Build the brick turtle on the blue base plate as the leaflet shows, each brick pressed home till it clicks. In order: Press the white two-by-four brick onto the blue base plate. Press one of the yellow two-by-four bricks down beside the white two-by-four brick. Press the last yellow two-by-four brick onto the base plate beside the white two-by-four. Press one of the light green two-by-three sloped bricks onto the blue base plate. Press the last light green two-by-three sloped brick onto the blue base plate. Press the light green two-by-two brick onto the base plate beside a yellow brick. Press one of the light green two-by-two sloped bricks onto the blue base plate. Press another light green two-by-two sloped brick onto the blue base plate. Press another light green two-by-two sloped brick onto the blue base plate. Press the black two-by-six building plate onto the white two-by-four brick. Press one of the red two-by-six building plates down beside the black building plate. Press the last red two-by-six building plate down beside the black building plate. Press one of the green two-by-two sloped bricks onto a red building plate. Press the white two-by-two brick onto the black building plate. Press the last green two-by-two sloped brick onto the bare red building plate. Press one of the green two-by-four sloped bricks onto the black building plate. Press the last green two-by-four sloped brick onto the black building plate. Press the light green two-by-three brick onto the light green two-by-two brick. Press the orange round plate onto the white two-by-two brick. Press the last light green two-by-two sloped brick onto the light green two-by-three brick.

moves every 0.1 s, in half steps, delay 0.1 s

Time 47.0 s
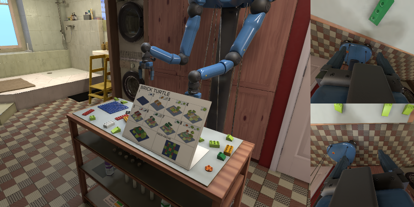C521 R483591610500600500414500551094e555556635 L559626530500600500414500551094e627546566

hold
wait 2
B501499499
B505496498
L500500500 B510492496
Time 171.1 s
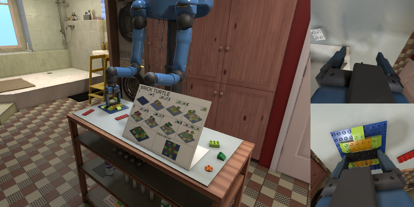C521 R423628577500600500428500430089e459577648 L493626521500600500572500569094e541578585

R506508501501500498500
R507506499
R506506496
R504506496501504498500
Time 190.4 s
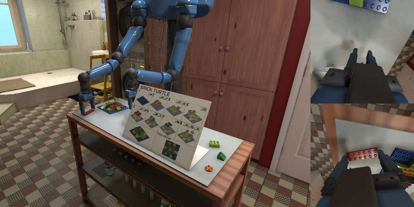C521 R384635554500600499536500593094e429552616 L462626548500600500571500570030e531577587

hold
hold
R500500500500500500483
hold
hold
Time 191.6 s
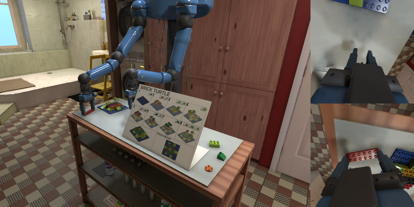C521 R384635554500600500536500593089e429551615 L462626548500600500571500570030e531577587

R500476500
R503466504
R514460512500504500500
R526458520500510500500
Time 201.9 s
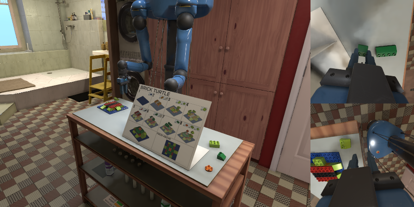C521 R436624624500600500561500579030e483576687 L521629500500600499594501534024e544577577

L455466536500494500500
L437472551502492501500
L420478561502492501500
L406486572500490500500
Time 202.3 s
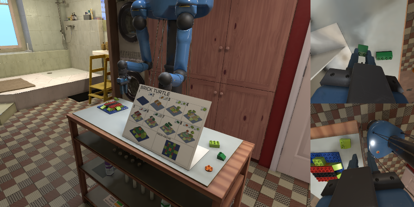C521 R436624624500600500561500579030e483576687 L511622508500600499592501538024e543578580

L399494581500488500500
L396496582502488501500
L395496581502488501500
L395498581502486501500
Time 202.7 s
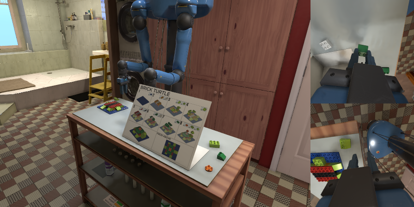C521 R436624624500600500561500579030e483576687 L489620525500600499589500546024e540578585

L394498583502486501500
L394498583501488503500
L393496581501488503500
L393496581502488501500
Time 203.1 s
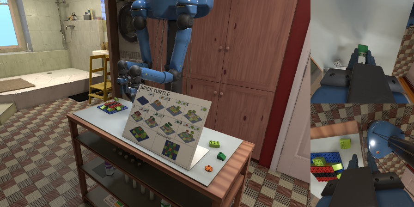C521 R436624624500600500561500579030e483576687 L466620543500600499584500554024e532577586

L392496582502488501500
L394496583500488500500
L395496581500486500500
L399498577501488503500
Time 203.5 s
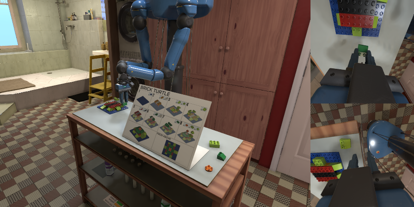C521 R436624624500600500561500579030e483576687 L443619561501600499579500562024e518573587

L410502569501490503500
L425504556501492503500
L443506543502492501500
L462508528
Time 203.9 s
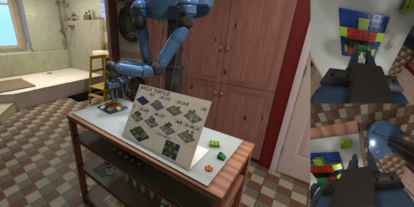C521 R436624624500600500561500579030e483576687 L424619576500600499574500568024e502566590

L477508515499498502500
L489508508
hold
hold
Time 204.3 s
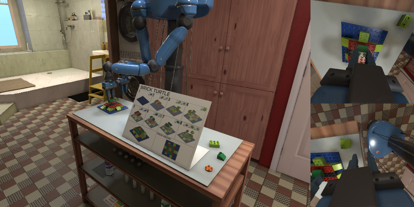C521 R436624624500600500561500579030e483576687 L418621581500600499572501570024e497562591

L501500498
hold
hold
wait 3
L500506500500498500500
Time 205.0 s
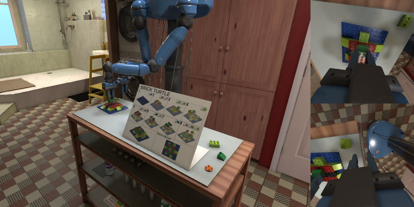C521 R436624624500600500561500579030e483576687 L418621581500600499572501570024e497562591

L500510500
L498510499
L498508499
L502514501
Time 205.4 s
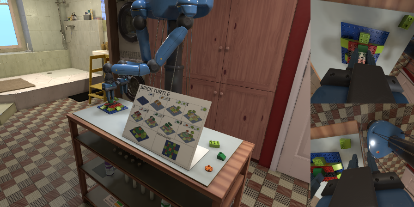C521 R436624624500600500561500579030e483576687 L418623580500600499571501570024e497562591

L504524500499500497500
L505534498
L507538499
L507540499
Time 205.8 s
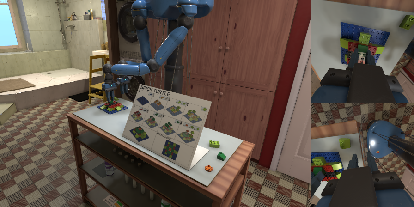C521 R436624624500600499561500579030e483576687 L417624580500600499571501570024e496561591

hold
hold
R495500497500500500500 L504522500
R495500497 L502506501501500498510
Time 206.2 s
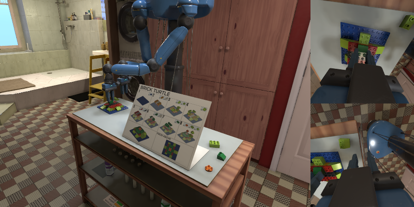C521 R436624624500600499561501579030e483576687 L417624580500600499571501570024e496561591

L502502501
hold
hold
L502498501
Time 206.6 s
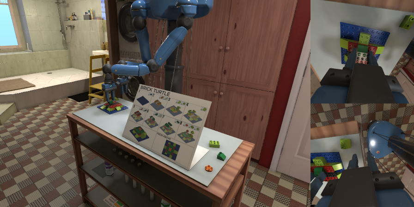C521 R436624624500600499561500579030e483576688 L418625581501600499571500570034e496562591

L501490498
L504484493499496502500
L512480477496484503500
L524478456493470505506
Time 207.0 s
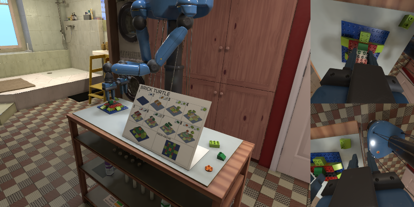C521 R436624624500600499561501579030e483576688 L418622579500600498569501572034e497562591

L540484428488452510500
L556494405484438514500
L563502393484430519500
L563508386487426522500
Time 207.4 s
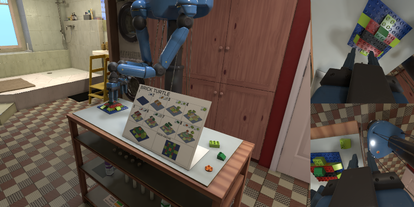C521 R436624624500600499561501579030e483576688 L428619562494599488536514592040e507568588

L565508383488426525500
L564508385487426527500
L564508385489426530500
L564506385492428534500
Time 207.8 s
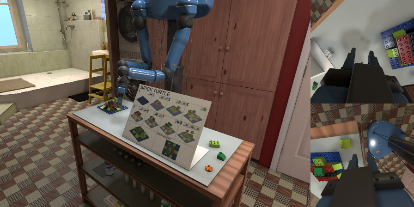C521 R436624624500600499561501579030e483576688 L442621536486595473476523594040e522574585

L566506385492430538500
L565506387494432539500
L558508397496440536500
L547510414497450532500
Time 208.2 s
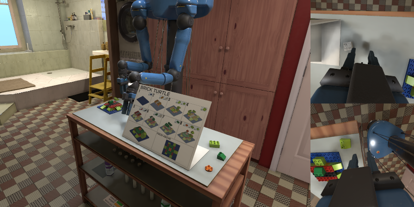C521 R436624624500600499561501579030e483576688 L457622511477588459427512567040e532577584

L531514442497466523500
L517514466497480514500
L508510484499492506500
L502508496499498502500
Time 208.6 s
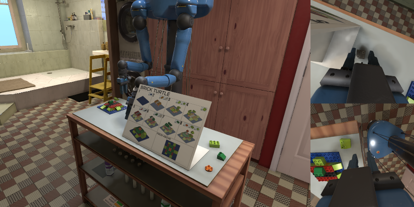C521 R436624624500600499561501579030e483576688 L463625500474584452413500549040e536577584

hold
hold
L500500500
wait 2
L501510503500498500500
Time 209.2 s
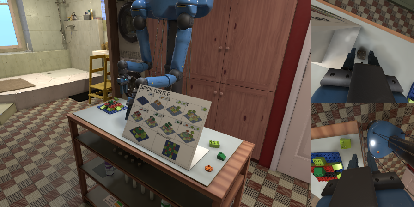C521 R436624624500600499561501579030e483576688 L463626500474584452413500548040e536577584

L501522503
L501530503
L502532501500498500500
L502528501
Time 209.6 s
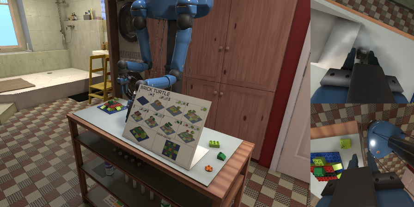C521 R436624624500600499561501579030e483576688 L463631500474584452412500547040e536577584

L500516500
L500506500
L500502500
hold
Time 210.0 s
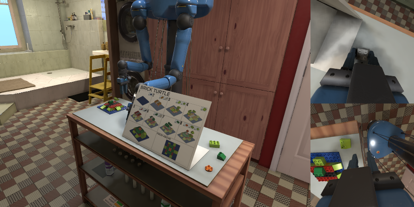C521 R436624624500600499561501579030e483576688 L463635500475584451412501547040e536577584

L500500500500500500479
hold
hold
hold
hold
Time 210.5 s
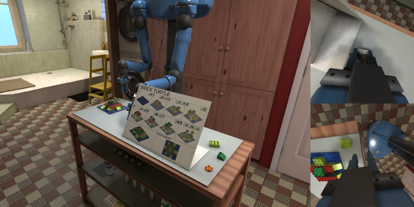C521 R436624624500600499561501579030e483576688 L463635500475584451412501547031e536577584

hold
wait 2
L500492500
L500484500
L500476504500502500500
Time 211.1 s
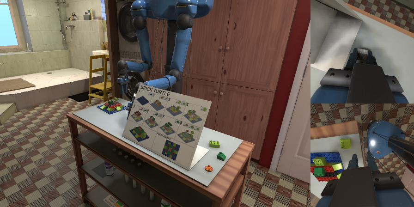C521 R436624624500600499561501579030e483576688 L463634500475584451412501547031e536577584

L496466512503506499500
L488460525504516497500
L477460542504528496500
L468466564505542494500
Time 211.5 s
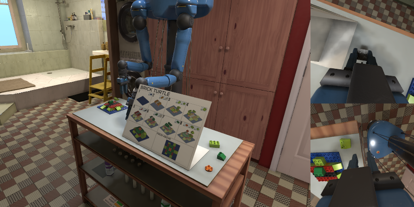C521 R436624624500600499561501579030e483576688 L461626504472585455416501555031e536578585

L460474585508556493500
L450484605507568495500
L442492616504576500500
L444502613502574505500
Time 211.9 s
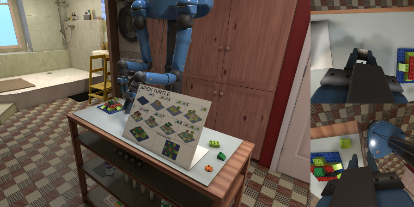C521 R436624624500600499561501579030e483576688 L452621524460588475448501586031e538578588

L451512603500568509500
L459522582500554509500
L470530561500540509500
L481534538499526506500
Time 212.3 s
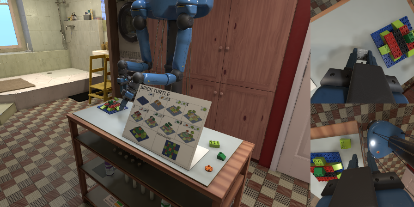C521 R436624624500600499561501579030e483576688 L442624545448585496492500600031e539579590

L490532520500514504500
L496524509499506502500
L501516503
L502508501
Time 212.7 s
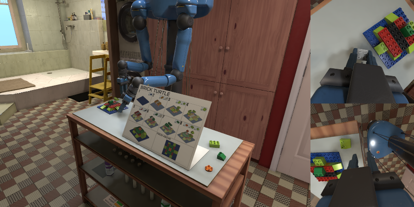C521 R436624624500600499561501579030e483576688 L440631549446584501502500600031e539579591

hold
hold
L500510500
L498518499499500502500
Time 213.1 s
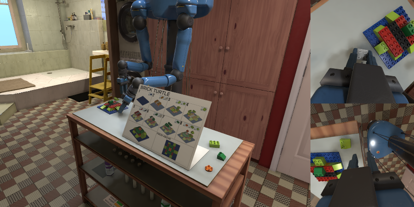C521 R436624624500600499561501579030e483576688 L440631549446584501502500600031e539579591

L498516499
L501510498
hold
L502502501
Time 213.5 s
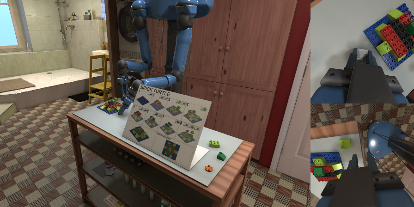C521 R436624624500600499561501579030e483576688 L439634549445584500502501600031e539579591

hold
hold
L500500500500500500510
hold
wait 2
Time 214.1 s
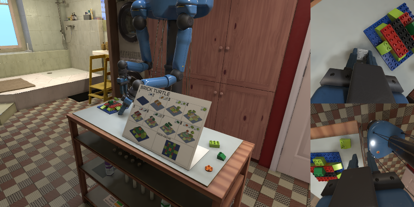C521 R436624624500600499561501579030e483576688 L440635549445583500502501600032e539579591

hold
hold
L500498500
R501492498 L500490500
R500486491500498500500 L503480499
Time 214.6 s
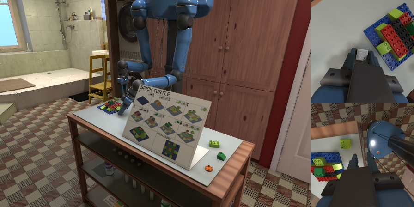C521 R436624624500600499561501579030e483576688 L440635549445583500502501600041e539579591

R502480470500492500500 L509466496499502497500
R504478444500486500500 L521456490496506494490
R506482416500480500500 L546462476492514485500
R509490393500474500500 L573474461487522476500
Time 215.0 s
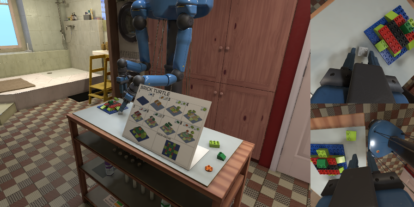C521 R436620615500600499554501584030e478578683 L443627547448586500505503600041e540579591

R509494379500472500500 L598488446485530468500
R509496375500470500500 L617502440485538463500
R508496372500470500500 L626506435487542460500
R509496375498470499500 L626506435489542459500
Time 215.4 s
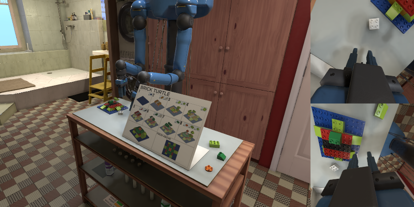C521 R438619588499600500535500594030e467579664 L466625535470595500531509594031e541579590

R509496375498470499500 L614506443492538462500
R508498377498470499500 L598504451494532468500
R506508389498472499500 L570502463496524476500
R505518409498476499500 L542502478499516484500
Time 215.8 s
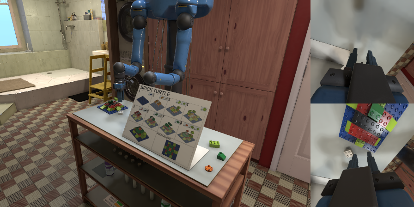C521 R440618564500600500515500599030e461575640 L487626524493600500555504584031e541578586

R504530437498484499500 L521502490
R502538465498492499500
R498534486
R498524499 L499498502
